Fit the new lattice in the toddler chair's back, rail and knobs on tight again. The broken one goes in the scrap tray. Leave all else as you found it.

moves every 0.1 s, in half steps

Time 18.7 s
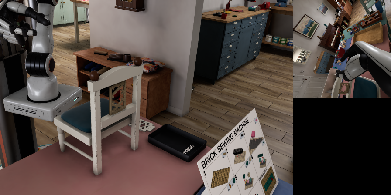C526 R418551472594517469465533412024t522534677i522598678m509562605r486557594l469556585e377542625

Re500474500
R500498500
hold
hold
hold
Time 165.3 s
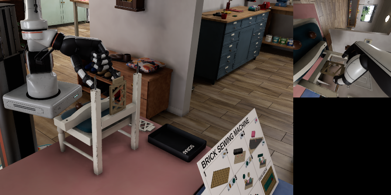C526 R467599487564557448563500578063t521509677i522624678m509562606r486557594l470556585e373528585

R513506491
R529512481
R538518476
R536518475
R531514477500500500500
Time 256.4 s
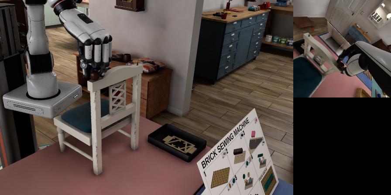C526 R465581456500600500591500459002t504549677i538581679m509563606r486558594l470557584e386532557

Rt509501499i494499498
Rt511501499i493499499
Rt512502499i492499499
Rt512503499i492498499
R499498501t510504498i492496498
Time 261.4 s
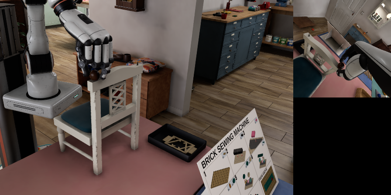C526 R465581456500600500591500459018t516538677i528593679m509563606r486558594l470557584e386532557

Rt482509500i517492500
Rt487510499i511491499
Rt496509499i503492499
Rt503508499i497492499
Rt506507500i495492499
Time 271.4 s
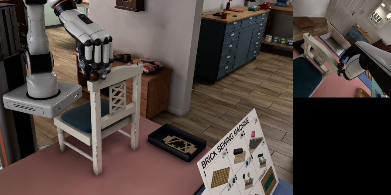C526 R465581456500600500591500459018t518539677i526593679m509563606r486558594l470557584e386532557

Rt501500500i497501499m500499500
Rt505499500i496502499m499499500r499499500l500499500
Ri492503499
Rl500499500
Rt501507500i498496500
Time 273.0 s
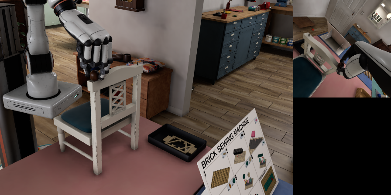C526 R465581456500600500591500459011t521544677i522590678m509563597r486557586l470557578e386532557

Rm500500497r500502498l500501498
hold
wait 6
Rt500502499i500498499m500500502r500500502l500500501
Rt500496500i500504500m500500503r500499503l500499503
Rt498496500i502505500m500500504r500499504
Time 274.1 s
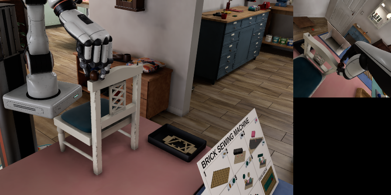C526 R465581456500600500591500459013t521542677i522591678m509563596r486559586l469558577e386532557

Rt491498500i508502500m500500504r500500504l501500503
Rt484503500i515497500m500500504r500500503l501500502
Rt482508500i517492500r500500503l501500502
Rt488510500i512491500m500500502l500500502
Rt496509500i503492500m500500502r500500502
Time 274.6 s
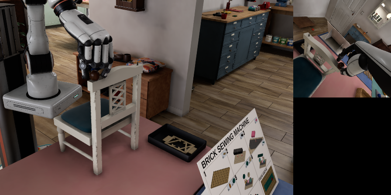C526 R465581456500600500591500459005t501548677i542586679m509563601r486558591l470557581e386533557

Rt503508500i497492499
Rt506508500i495492499r500500501l501500501
Rt507505500i496496499m500500501r500500501
Rt507503499i497498499
Rt508502499i496499499r500500501l500500501
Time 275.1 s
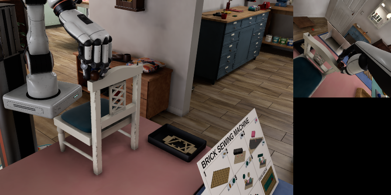C526 R465581456500600500591500459001t504550677i538582678m509563603r486558593l470557583e386532557

Rt510501499i494500499m500501501
Rt512501499i493501499
Rt513502499i491500499
Rt513504499i491498499
Rt512505499i492497499
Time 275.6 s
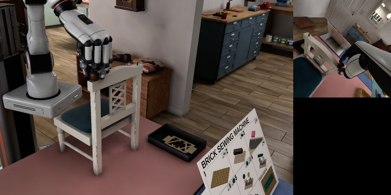C526 R465581456500600500591500459011t517544677i525589679m509563604r486558593l470557583e386533557

Rt510506499
Rt505499500i498502500
Rt502496500i499505500
Rt500496499r500500501
Rt494497499i504503499
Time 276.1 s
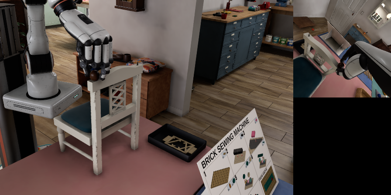C526 R465581456500600500591500459017t523540677i522593679m509564604r486558594l470557583e386532557

Rt486501500i513499500
Rt480507500i518494500
Rt483510500i516491500
Rt492510499i507491499
Rt501509500i500492499
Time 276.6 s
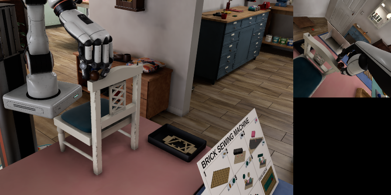C526 R465581456500600500591500459003t501550677i542584678m509564604r486558594l470557583e386532557

Rt505508500i495493499
Rt507505500
Ri497498500
Rt507503499i496499499
Rt509502500i494500499
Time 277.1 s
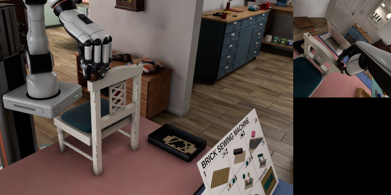C526 R465581456500600500591500459002t504550677i537583678m509564604r486558594l470557583e386532557

Rt511501499i493500498
Rt513502499i492500499
Rt514503499i492498499
Rt513505499i492497499
Rt511506499i494496499
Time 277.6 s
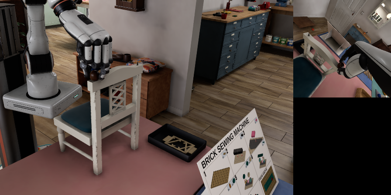C526 R465581456500600500591500459011t518544678i524589679m509564604r486558594l470557583e386533557

Rt506500499i496501500
Rt504497499i498503500
Rt502496500i499505500
Rt498497500i502504500
Rt489499500i509502500
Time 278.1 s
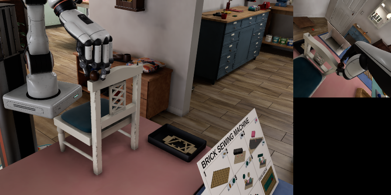C526 R465581456500600500591500459018t522540677i523594679m509564604r486558594l470557583e386532557

Rt482505500i517496500
Rt481509500i518491500
Rt488510499i511490499
Rt497509499i502492499
Rt504508500i496492499
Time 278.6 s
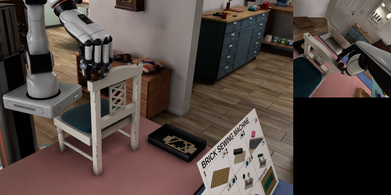C526 R465581456500600500591500459002t501550677i541583678m509564604r486558594l470557583e386532557

Rt506508500i495493499
Rt507505500i497496499
Rt507503500i497499499
Rt508502499i495500499
Rt511501499i494500499
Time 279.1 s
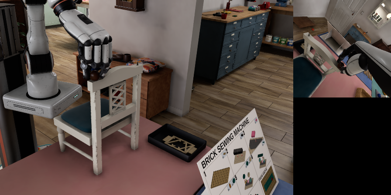C526 R465581456500600500591500459003t505549677i536584678m509564604r486558594l470557583e386532557

Rt512501499i492500499
Rt513502499i491499499
Rt513504499i491498499
Rt512506498i493496498
Rt509507498
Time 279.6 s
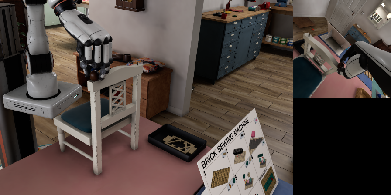C526 R465581456500600500591500459012t519543677i523590679m509564604r486558594l470557583e386532557

Rt504499500i498502500
Rt502496500i499505500
Rt500496500
Rt493498500i506503500
Rt484502500i514498500
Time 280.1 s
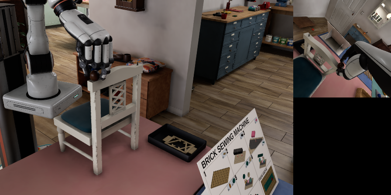C526 R465581456500600500591500459018t521540677i523594678m509564604r486558594l470557583e386532557

Rt480508500i519493500
Rt484510500i514491500
Rt494510499i506492499
Rt502509499i498492499
Rt506508499i495492499
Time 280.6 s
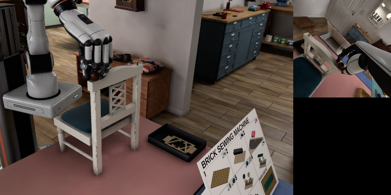C526 R465581456500600500591500459001t501551677i541583678m509564604r486558594l470557583e386533557

Rt507505500i496495499
Rt507503500i497498499
Rt508502500i496499499
Rt509501499i494500499
Rt512501499i493500499
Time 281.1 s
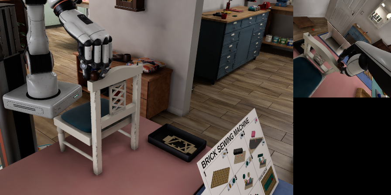C526 R465581456500600500591500459004t505549677i536584678m509564604r486558594l470557583e386533557

Rt513502499i492499499
Rt513503499i491498499
Rt512505499i492497499
Rt510506498
Rt505500500i497502500
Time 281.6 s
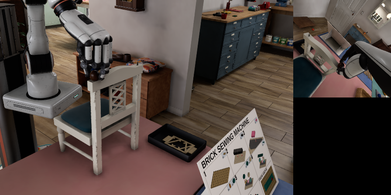C526 R465581456500600500591500459012t522543677i522589679m509564604r486558594l470557583e386533557

Rt503497500i498504500
Rt501496500i498505500
Rt496497499i503504499
Rt487500500i511501500
Rt481506500i518495500
